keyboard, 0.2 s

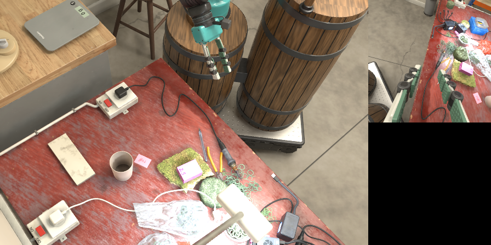R 197 987 769, 41 72 -56, -74 -9 -66, 40. Camera 1222, 7 87 50, 100 -8 0

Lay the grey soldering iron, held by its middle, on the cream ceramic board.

> d11 f25 s37 e4 j2
